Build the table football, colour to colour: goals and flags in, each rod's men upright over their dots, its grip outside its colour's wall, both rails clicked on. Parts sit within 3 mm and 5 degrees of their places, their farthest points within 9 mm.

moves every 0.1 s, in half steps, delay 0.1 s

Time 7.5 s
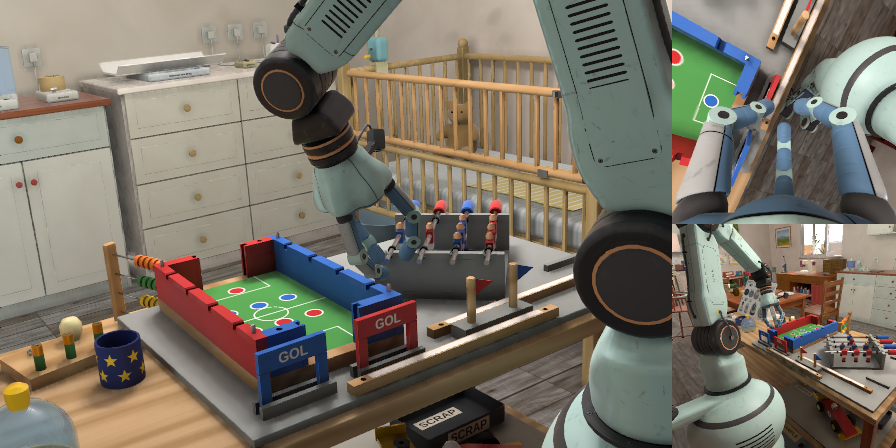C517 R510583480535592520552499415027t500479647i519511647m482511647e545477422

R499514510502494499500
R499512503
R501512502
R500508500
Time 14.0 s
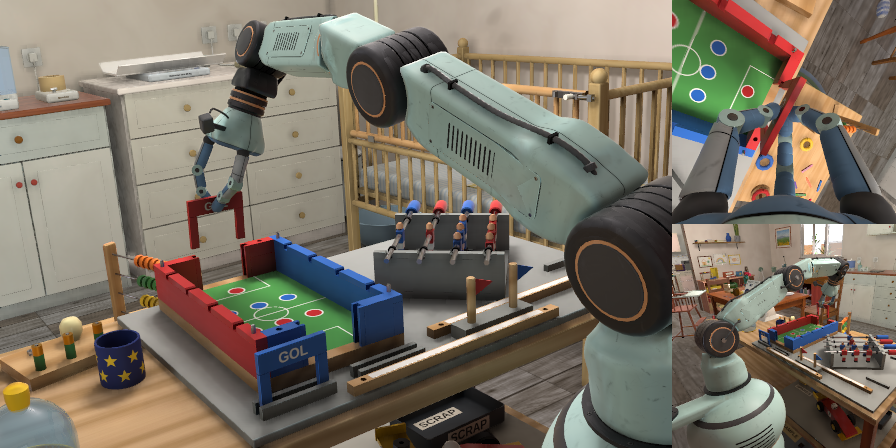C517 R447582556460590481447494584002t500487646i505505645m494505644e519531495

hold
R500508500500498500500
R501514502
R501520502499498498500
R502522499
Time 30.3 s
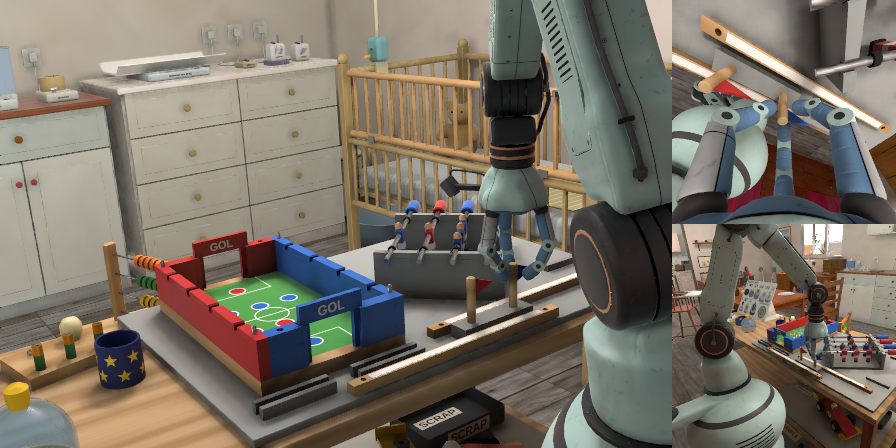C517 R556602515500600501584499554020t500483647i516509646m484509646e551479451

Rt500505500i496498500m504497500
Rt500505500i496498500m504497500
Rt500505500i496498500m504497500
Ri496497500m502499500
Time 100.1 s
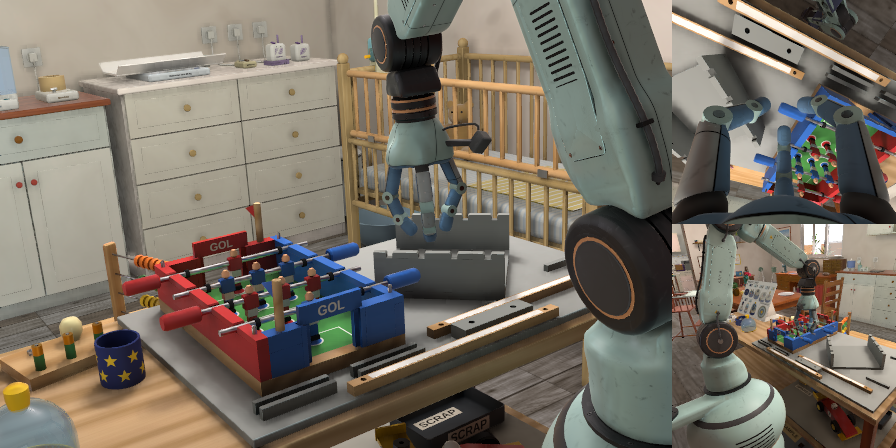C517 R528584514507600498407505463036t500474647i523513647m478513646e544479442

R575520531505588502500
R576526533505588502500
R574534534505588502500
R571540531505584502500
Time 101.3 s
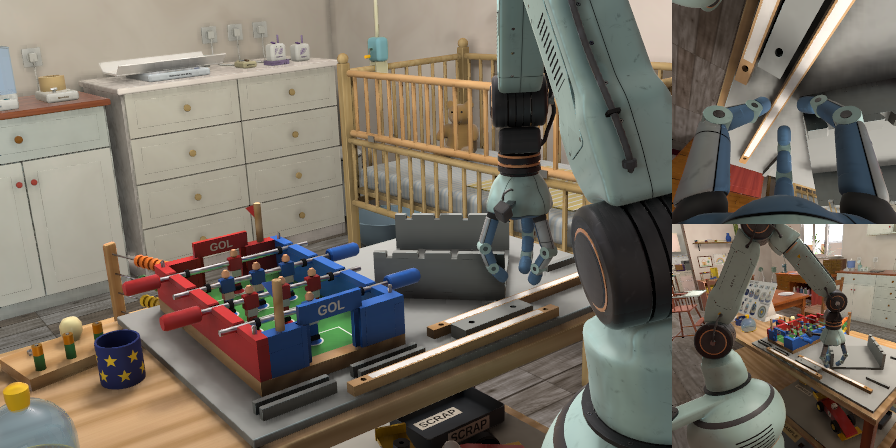C517 R562609529500600500445500583036t500474647i523513647m478513646e553485468

hold
hold
R497510499
R497522499
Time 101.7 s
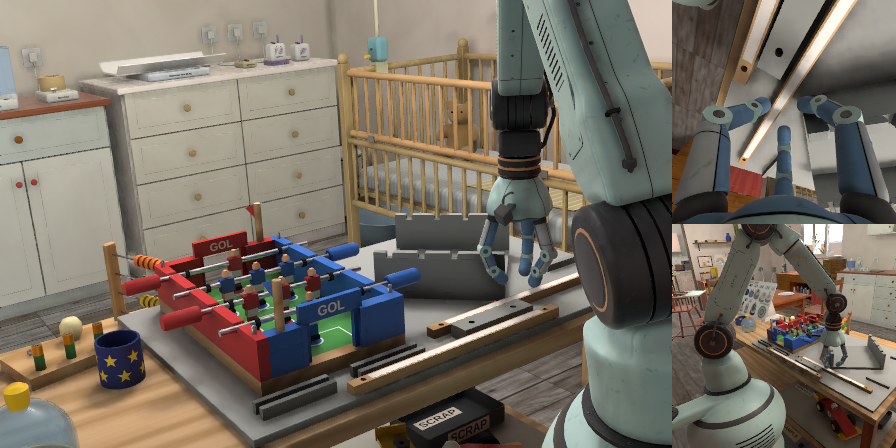C517 R562610529500600500444500583036t500474647i523513647m478513646e553485468

R499530498
R500532500
R500526500
R500516500
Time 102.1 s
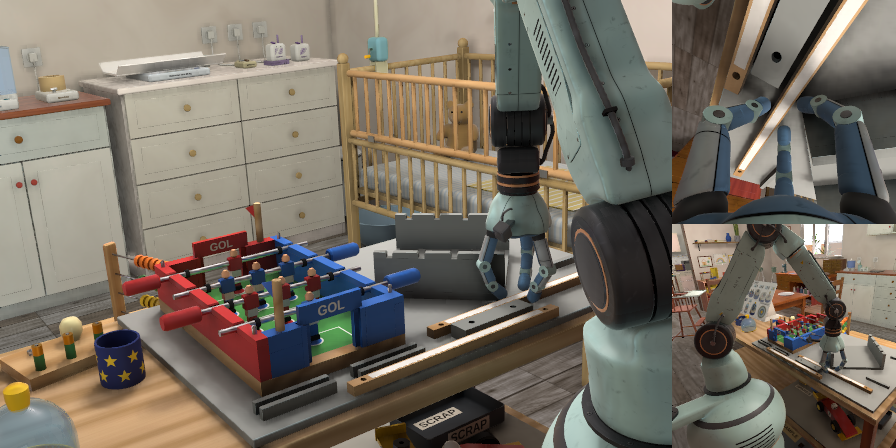C517 R561616529500600500444500583036t500474647i523513647m478513646e553488472

hold
R500502500
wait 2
Rt500507500i494497500m504497501
Rt500512500i490494500m509494501
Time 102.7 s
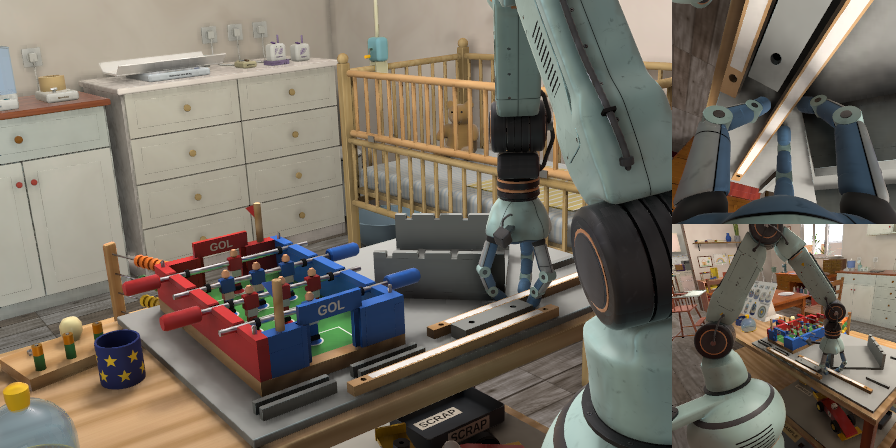C517 R561617529500600500444500583036t500474647i522513647m478513646e553489473

R501502502t500509499m510494500
Rt500504499i494497499m506497499
R503504501499500498500t500507497i492496496m506496497
Rt500515493i482490490m514491491
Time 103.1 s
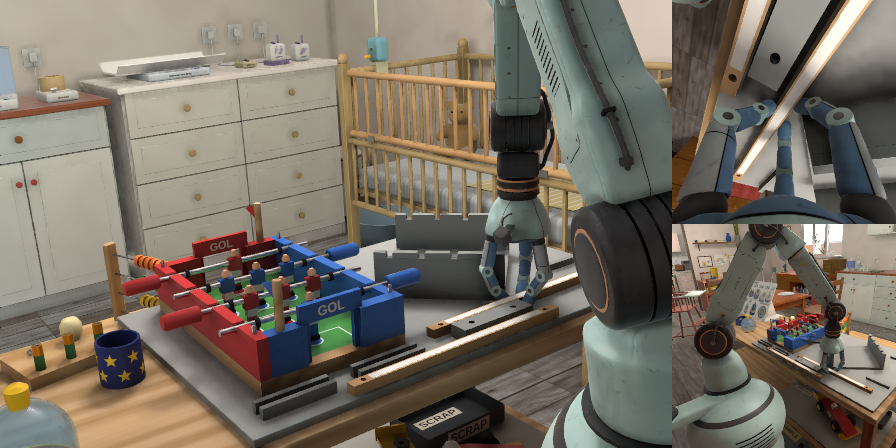C517 R561617529500600500444500583023t500481647i518510648m484510648e553489473

R500500500t500522489i475485484m522486485
R500484500t500521489i480486487m520485486
R500462500t500521489i486486490m513486491
R500430500t500519490i491486492m507486493
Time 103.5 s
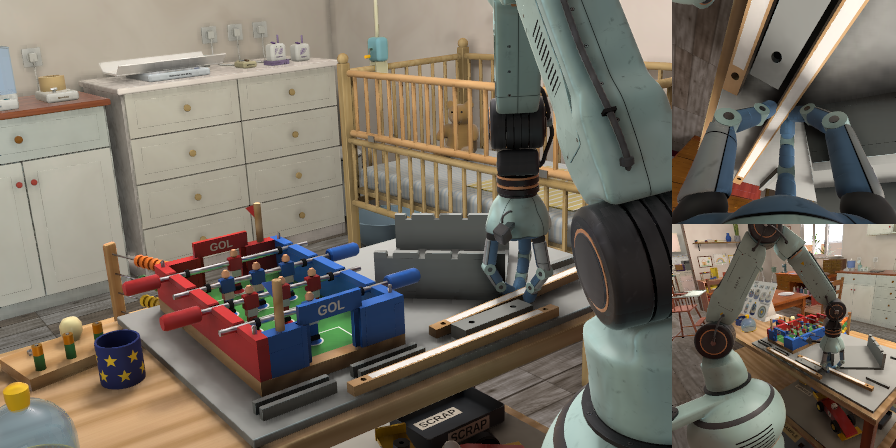C517 R561614529501600499444501583011t500483647i508509644m494509643e553487471

R498404501500502500500i493486493m505486494
R483390503500512500500t500518491i494486494m504486495
R462390506500524500500i495486494m502486495
R433408508500542500500i496486494
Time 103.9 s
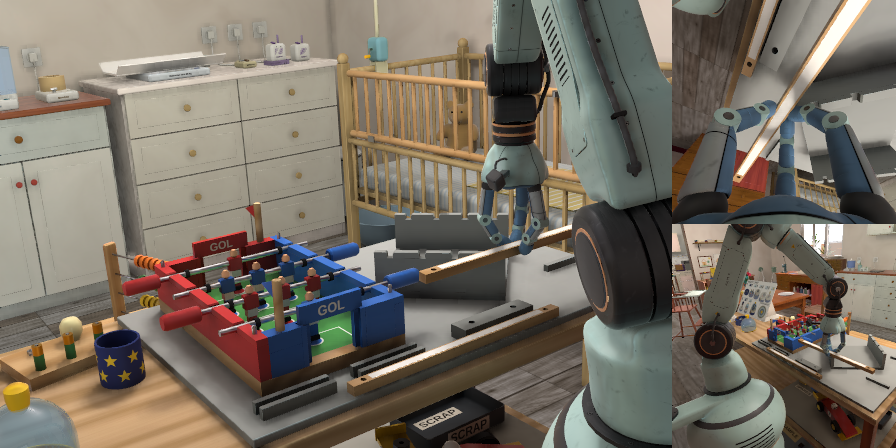C517 R559594530501600500450500586011t500482647i508508644m493509644e553482460

R411430509500560500500t500518491i497486495m501486496
R395448509500570500500i498487495m500486496
R390464509500572500500t500518491i499487496m499486497
R390474512503574501500t500517492i490491493m509491493
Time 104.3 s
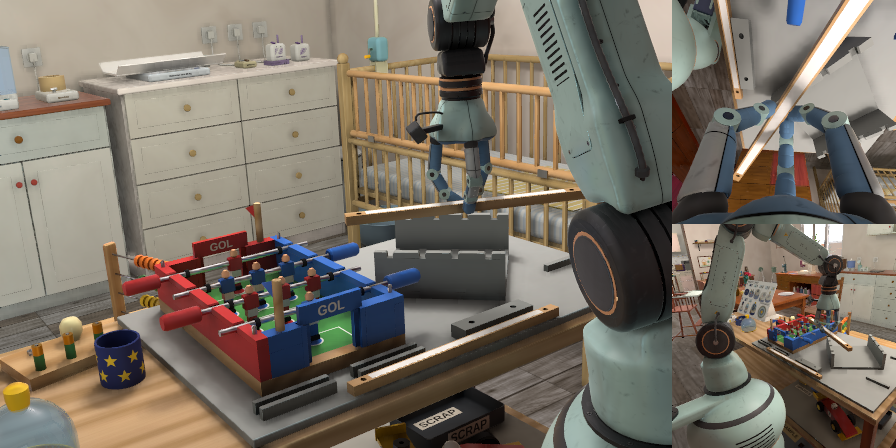C517 R539580531501600500492500600011t500482647i508508644m493508644e548480452

R390480512503576501500
R386486509501576502500
R384490510501576502500
R384496510502576503500t500516492i491490493
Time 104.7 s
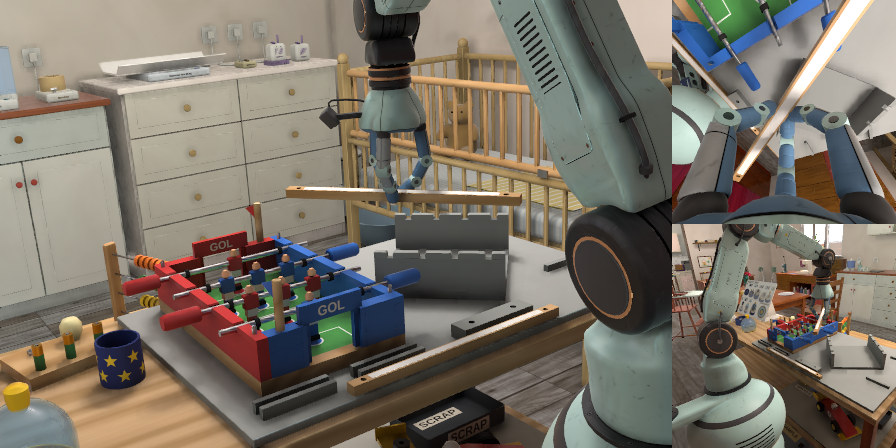C517 R511575533501600500553499585011t500482647i507509644m493509644e539484455

R389504510502574503500
R415532509501556502500
R444558506501538502500m508491494
R474568503501518502500
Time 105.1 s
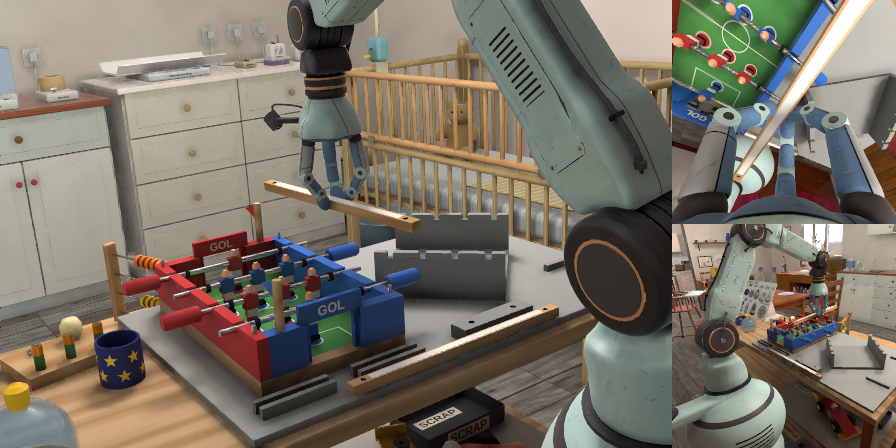C517 R493579534501600501582499558011t500482647i507509644m493509644e532489459

R493566499501506502500
R500548500
R502532499
R502516499
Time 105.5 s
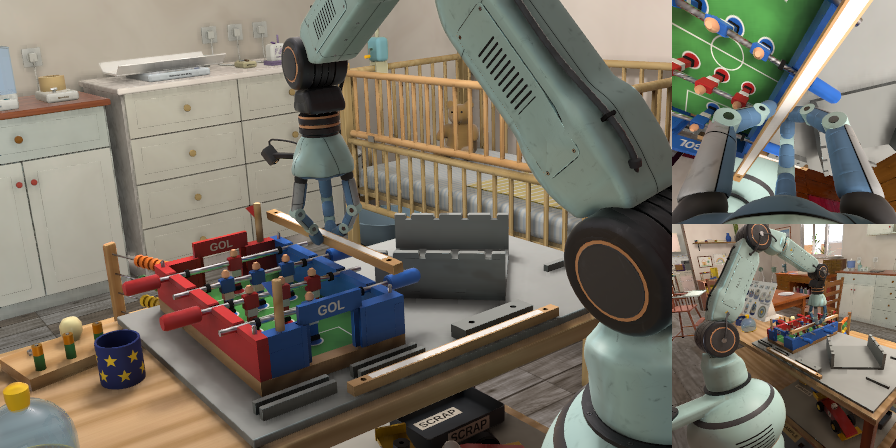C517 R491592534500600501585500553011t500482647i507509644m493509644e528493463

R500508500
hold
hold
hold
R503508501495500507500
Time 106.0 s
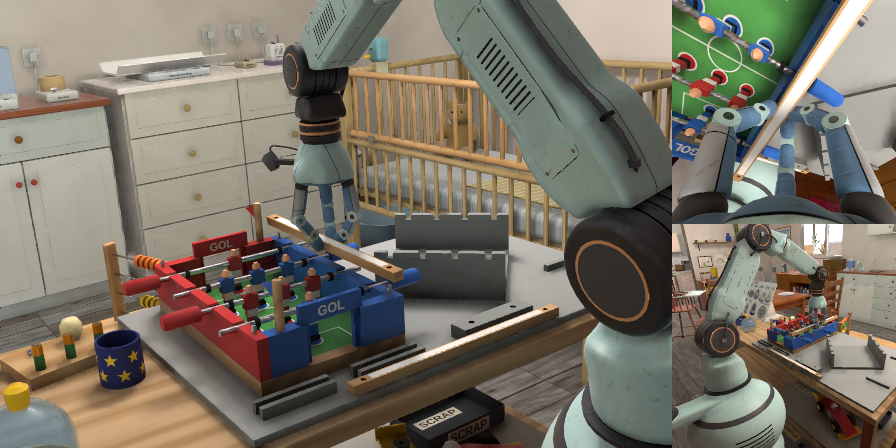C517 R491593534500600501585500553011t500482647i507509644m493509644e528493464

R502516503491502512500
R502522503493502508500
R500524500
R499518498
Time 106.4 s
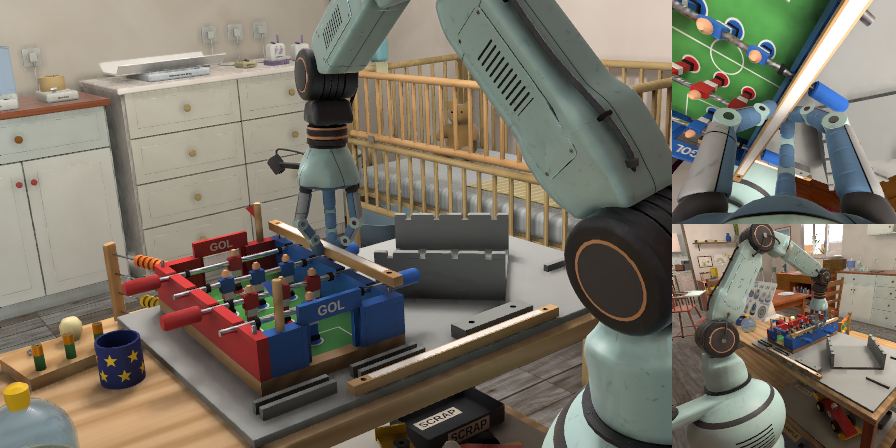C517 R491596535494600497585507552011t500482647i507509644m493509644e528494466

R500512500
hold
hold
R500506500m508490494
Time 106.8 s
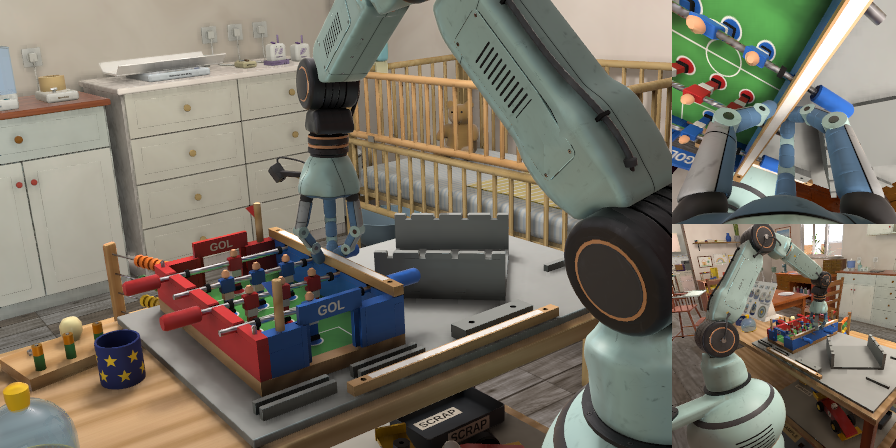C517 R491599535494600497585507552011t500483647i507509644m493509643e528495467

R500508500500500500500
hold
R500510500
Ri491490493m509490493
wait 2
R500504500t500508497i495495497m505494497
R502500499t500499500i499500500m500500501
Rt500498500i502501500m498501500
R500500500t500496500i504502500m496502500
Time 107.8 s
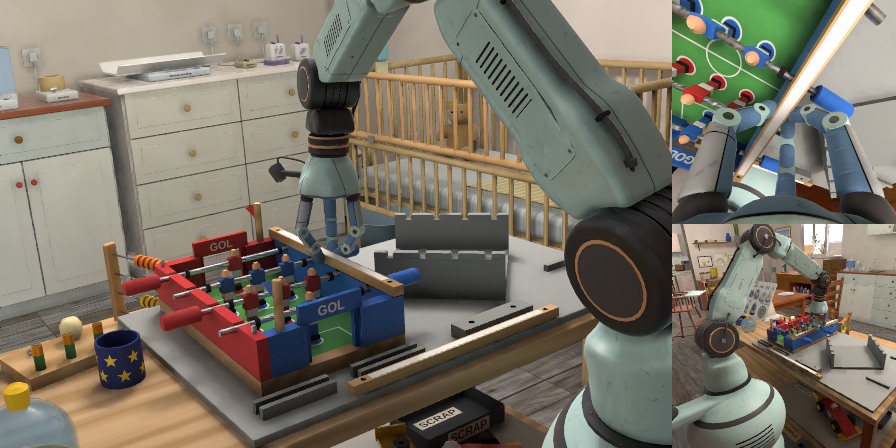C517 R491599535493600497585507552012t500482647i507509644m493509644e528495467

R499488498501500497500t500494500i509503501m491503501
R499474498503500494500t500494499i511503502m487503502
R499472498505500493500t500497499i509501502m490502502
R496478498505500493500m494500502
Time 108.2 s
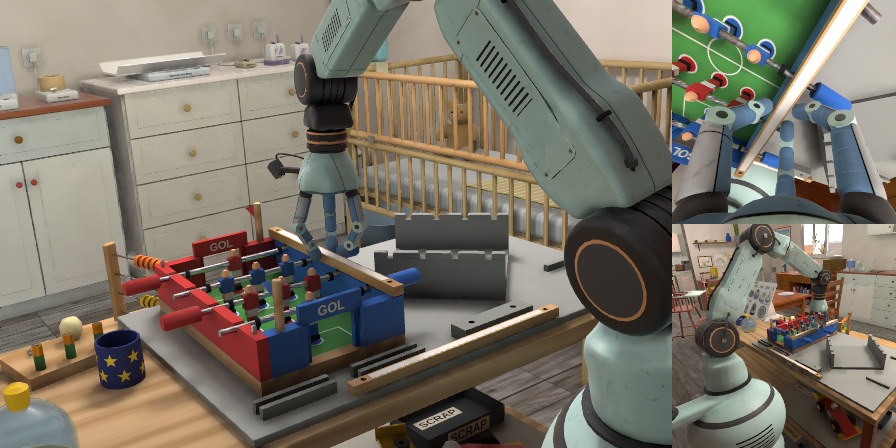C517 R491595534496600498585504552028t500475647i517512645m484512645e528493465

R497490499t500501500i503500501m497500501
R500496500501498497500
hold
R500500500500500500500
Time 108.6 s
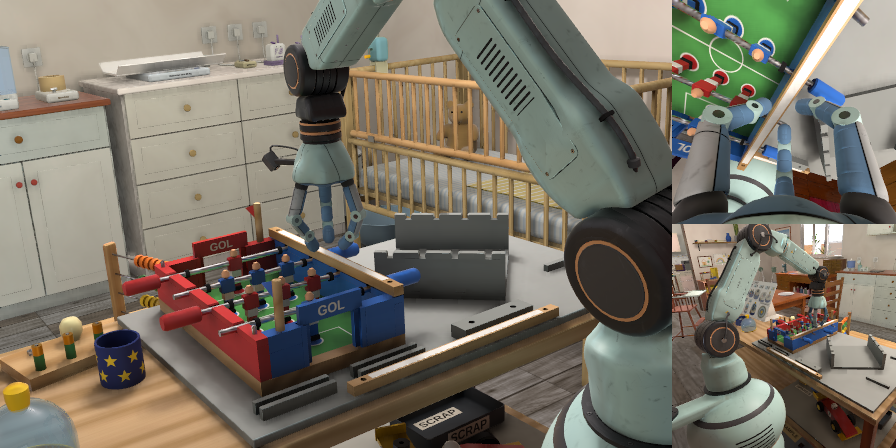C517 R491593534499600500585500553032t500475646i520512646m479512646e528493464

Rt500504500i497497500m504497500
hold
Rt500504500i496497500
Rt500504500i496498500m504498500
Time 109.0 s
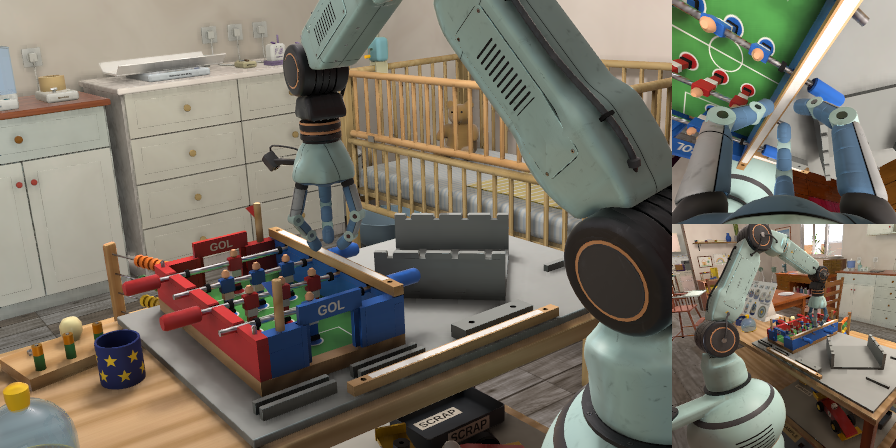C517 R491593534499600500585500553026t500479646i518510646m482510646e528493464

Rt500504500i496498500m504498500
Rt500504500i496498500m504498500
Rt500504500i496498500m504497500
Rt500504500i496498500m504497500
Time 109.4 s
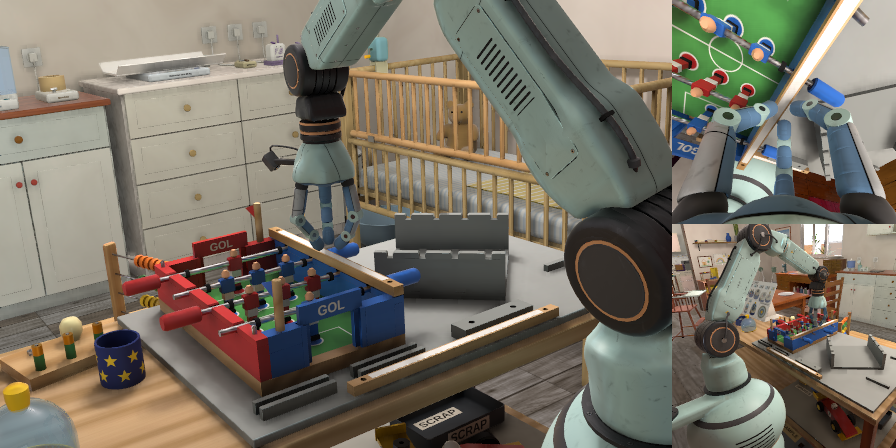C517 R491593534499600500585500553015t500484646i513508647m487508647e528493464

Rt500504500i496498500m504497500
Rt500504500i496498500m504498500
Rt500504500i496497500m505498500
Rt500504500i496497500m505498500
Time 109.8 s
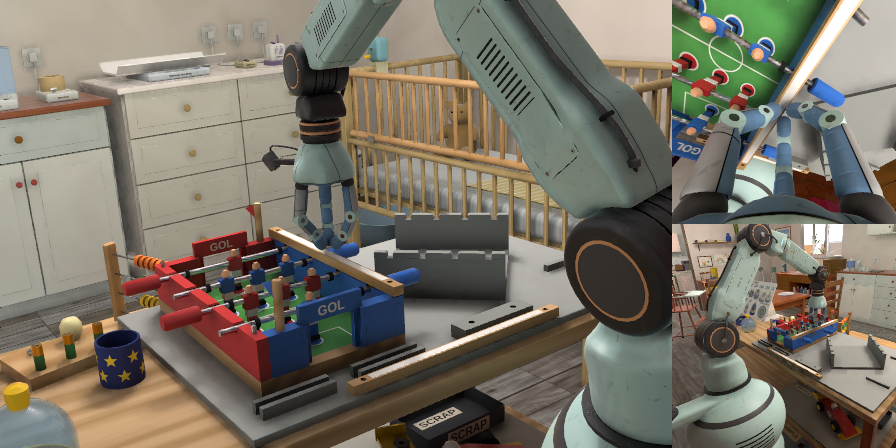C517 R491593534499600500585500553006t500488646i510506647m491505647e528493464

Rt500504500i495497500m505497500
Rt500504501
R500502500t500505500i496498499
R500508500t500504498i494497497m506496497
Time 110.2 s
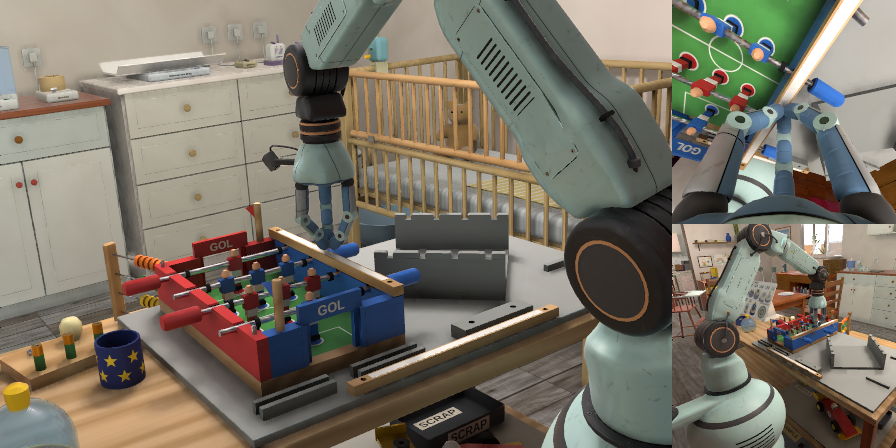C517 R491593534499600500585500553000t500492648i507504648m493504648e528493464

R500514500t500505497i492496496m508495496
R500518500
R500522500m507496496
R499528498
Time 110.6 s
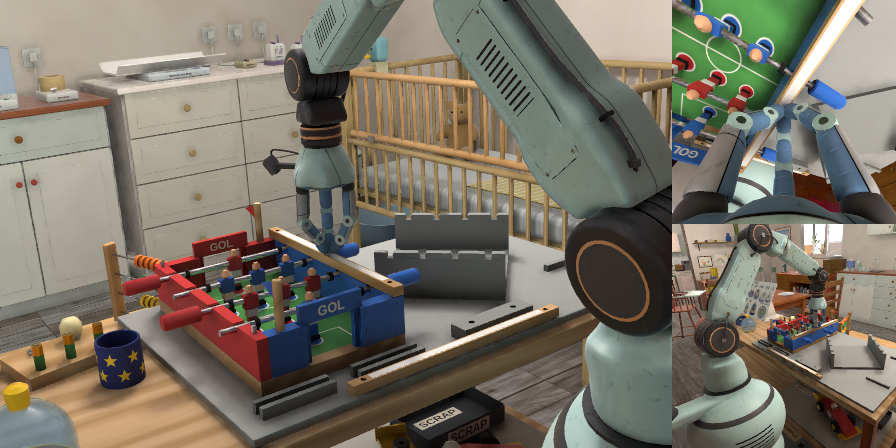C517 R491595534499600501585500553000t500492647i507503648m494503648e527494465

R499532498
R499534498t500513493i482491489m517491489
Rt500522487i472485479m527485479
Rt500525483i468482473m531482473
R499532498
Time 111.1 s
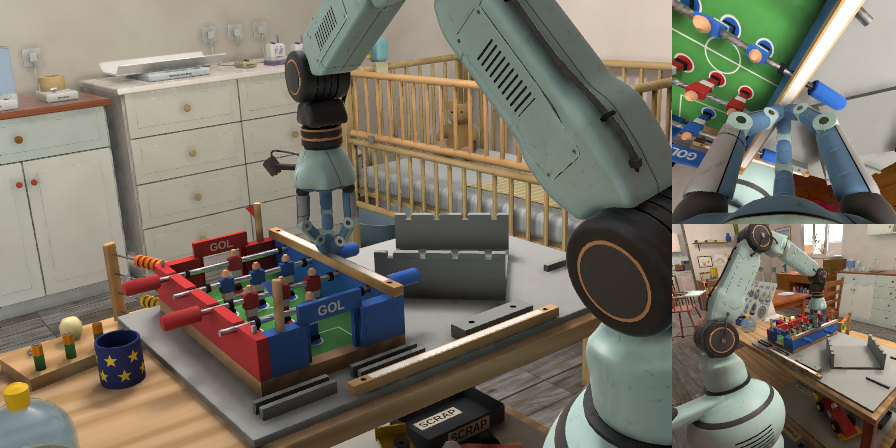C517 R491595534499600501585500553000t500494646i505503646m495503646e527494465

R501528497t500523484i470483474m530483474
R503506494497506499500t500514490i480489484m520489484
R513484486497514499500t500495498i500500496m500501496
R535476464499534498500t500487499i515509500m484509500
R556482441499556498500t500482501i517510501m483510501
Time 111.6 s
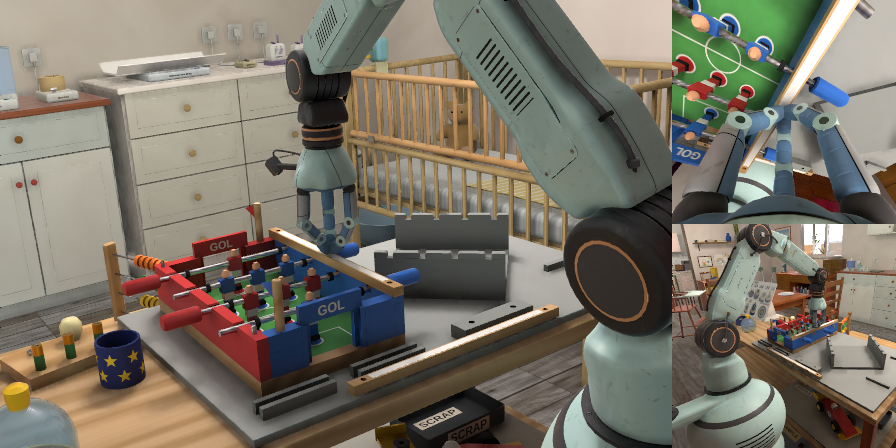C517 R493593532499600500589501546000t500491645i507503645m494503645e530491461

R570494426499572498500
R576500423499578498500
R575506421499580498500
R576510420499582498500i501501500
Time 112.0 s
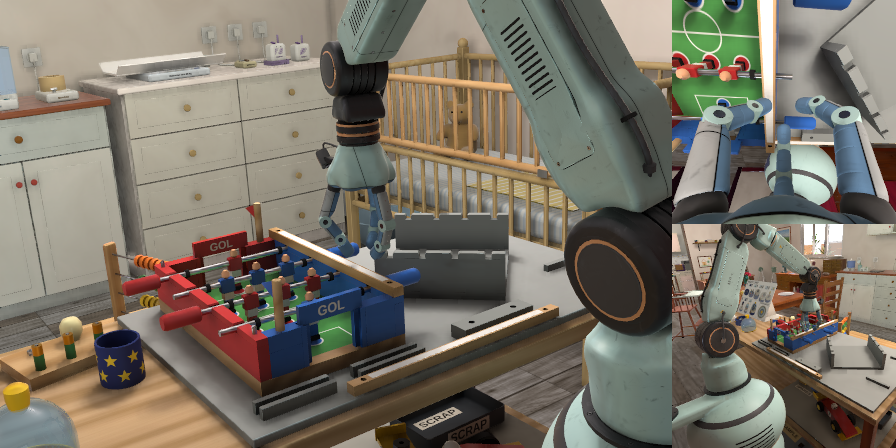C517 R507592519500600500600500501034t500475646i522512647m478512647e536484451

R575516421498580497500
R575522421498578497500
R568530429498570497500
R562538435498564497500
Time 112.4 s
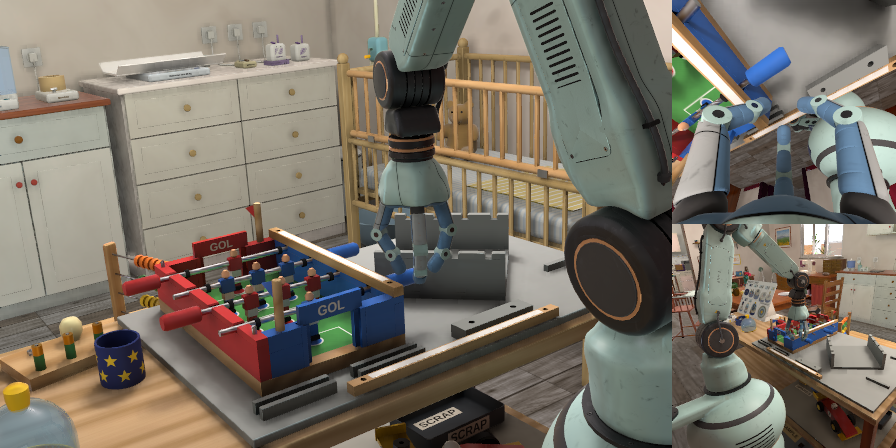C517 R523596502500600499583499444036t500474646i523513647m478513647e544478438

R544546452499546498500
R527548471499530498500
R514542485499516498500
R504528495
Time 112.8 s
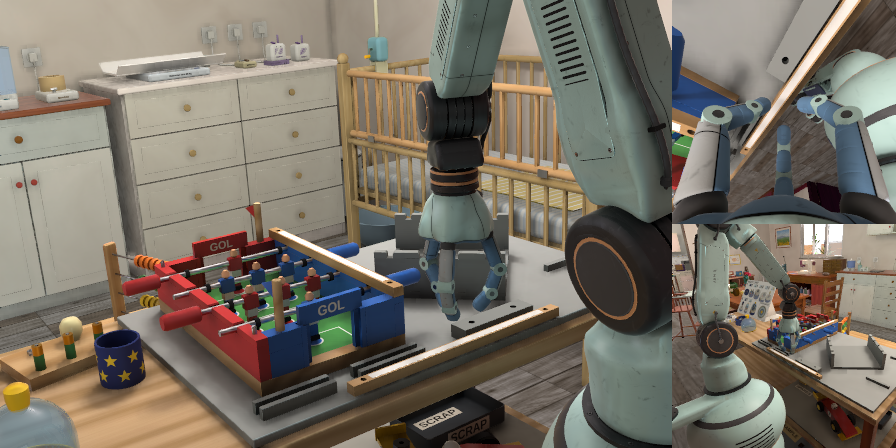C517 R534606491501600498556498417036t500474646i523513647m478513647e545478437

R500514500
hold
R500500500
hold
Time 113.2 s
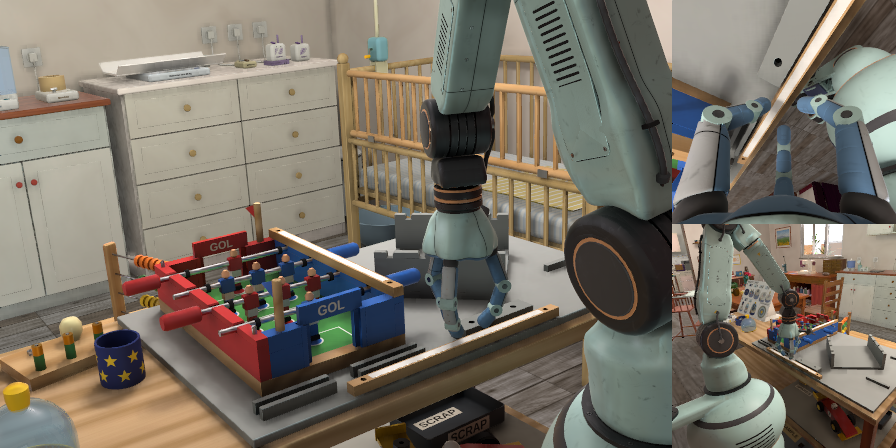C517 R534609491501600498555498417036t500474646i523513647m478513647e544478439

R500502500
R500512500
R500522500
R500532500
R500534500503500501500
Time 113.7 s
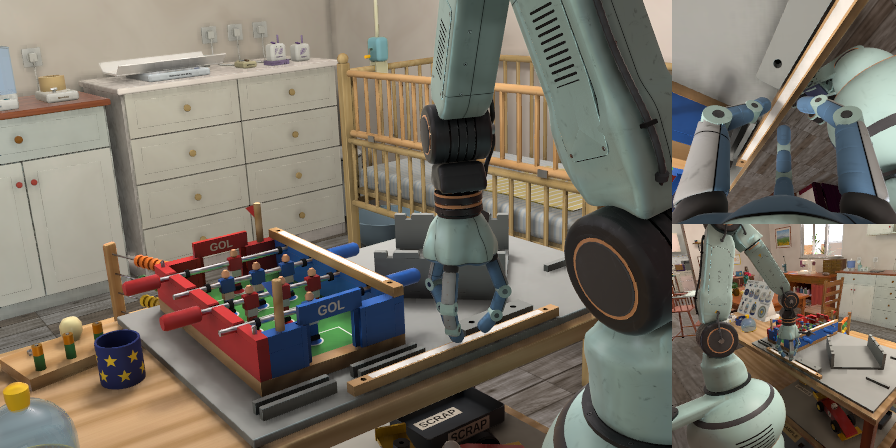C517 R534612491501600498555498417036t500474646i523513647m478513647e543479441

R500526500
R500516500
R500508500
hold
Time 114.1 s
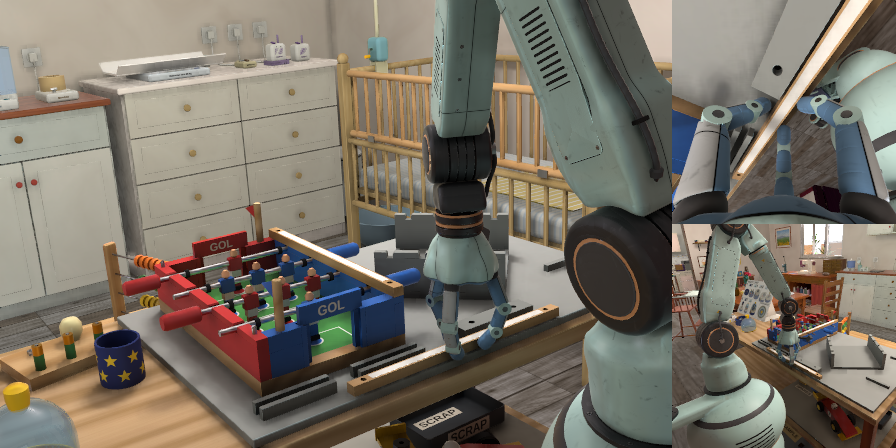C517 R534617491501600499555499417036t500474646i523513647m478513647e541481446

hold
R500502500t500511500i489494500m510494500
Rt500505498i492496497m508496497
Rt500515494i481489490m519489490
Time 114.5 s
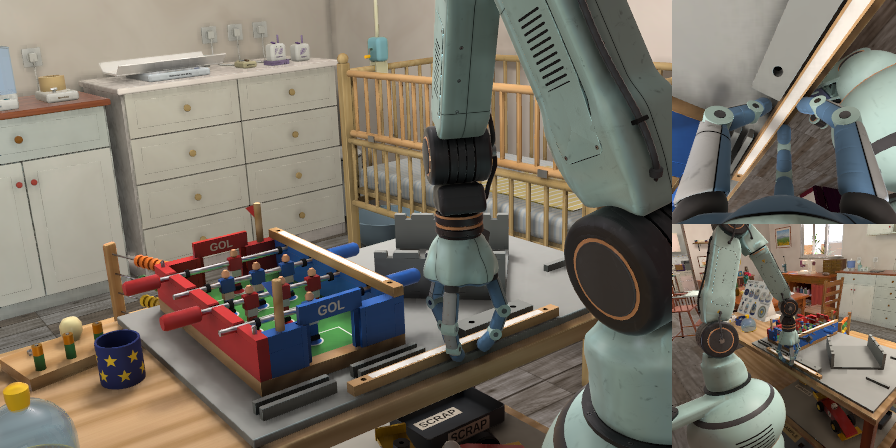C517 R534617491501600499555499417030t500478647i520512648m480512648e540481446

Rt500520489i473483481m528483481
R498492501t500521489i476484483m525484483
R500474500
R494448501500496500500t500522489
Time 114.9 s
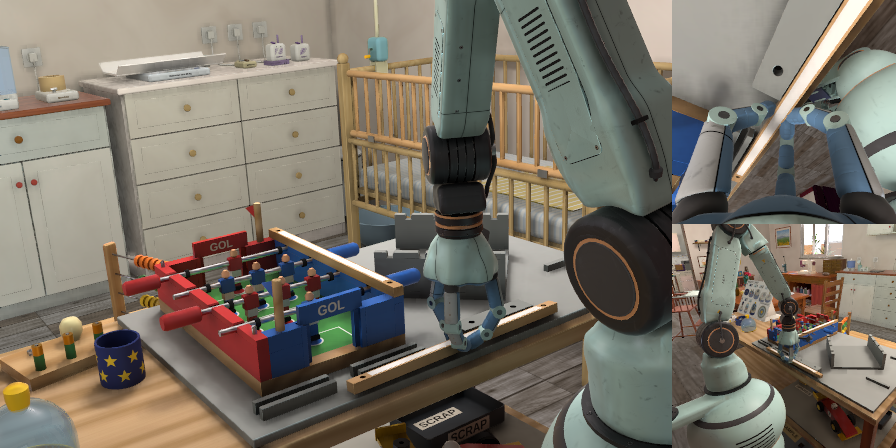C517 R534617491501600499555499417009t500481645i506508641m494508641e541481446

R482420505500490500500
R462404510500480500500
R437406515498468501500
R417416520498458501500
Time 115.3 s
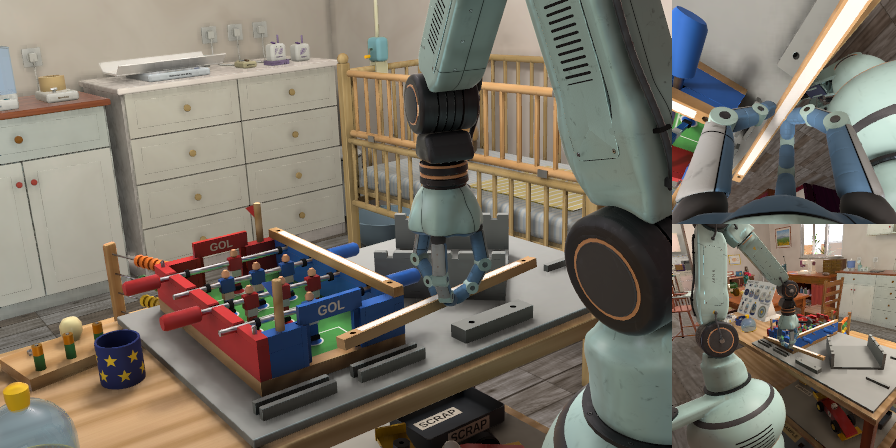C517 R528599492500600500565500424009t500482645i506508641m494508641e546477433

R402430521498450501500
R394444523498444501500
R388458525499442503500
R381466526499440503500
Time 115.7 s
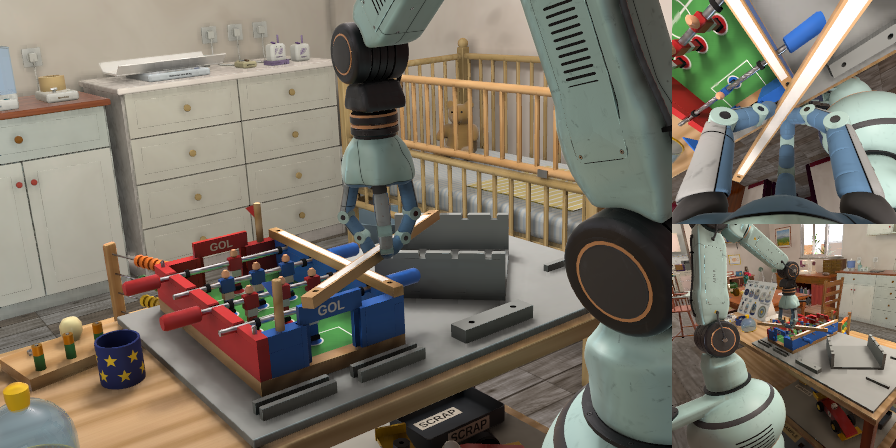C517 R507584496501600499589499454009t500482645i506508641m494508641e544477431

R380474527499438503500
R380482527499438503500
R380488527500438504500
R380496527500438504500
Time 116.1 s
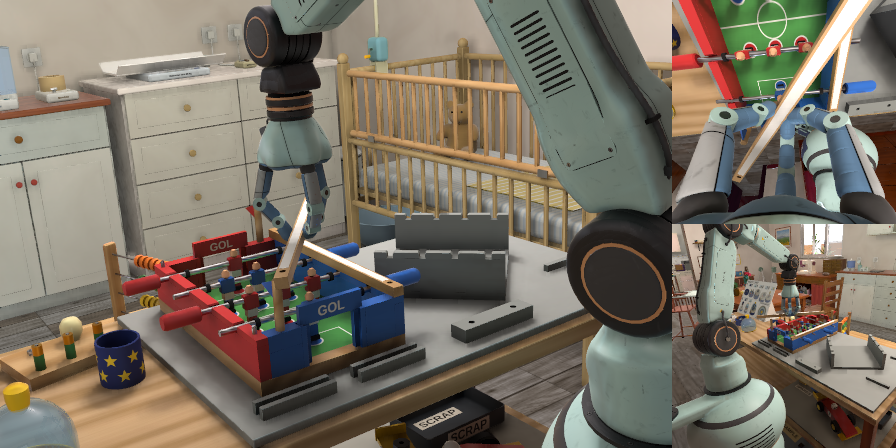C517 R477578502500600499600500504009t500482645i506508641m495508641e531483441

R380502527499438503500
R386514526499440503500
R395530522500446504500
R427546516500462504500
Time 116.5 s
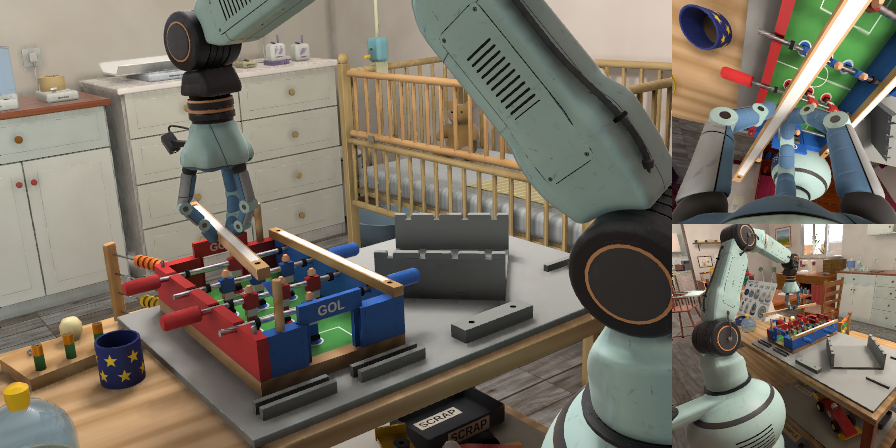C517 R453581506500600499589501547009t500482645i506508641m495508641e516495451

R467560507
R494558501501496502500
R503542501
R501526502
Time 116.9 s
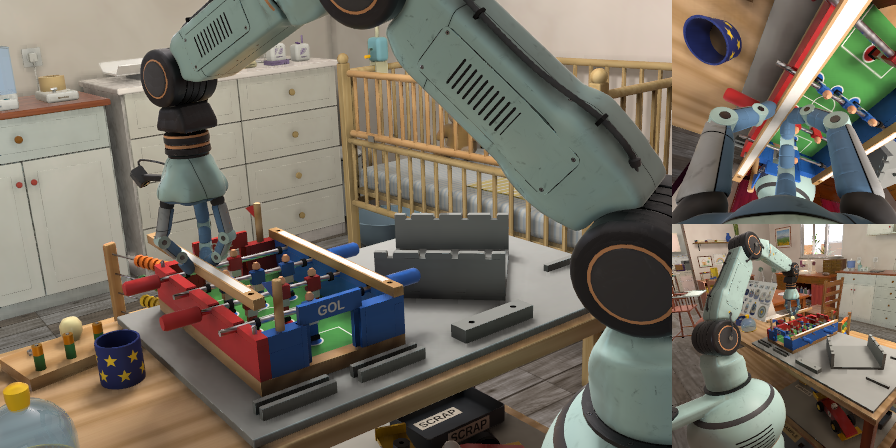C517 R448592507499600499585501553009t500482645i506508641m495508641e511500454

R500512500
R500506500
hold
hold
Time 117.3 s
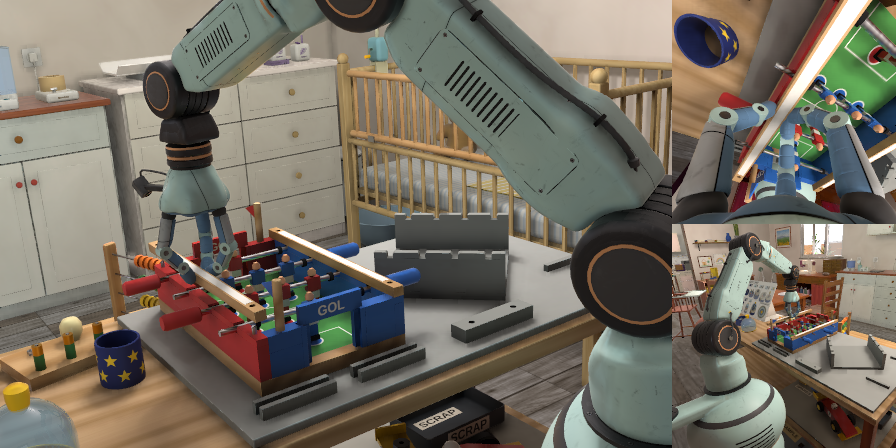C517 R448594507499600500585501553009t500482645i506508641m495508641e511500454

hold
R502506499498502504500
R504516500495504507500
R504522500
R502524499
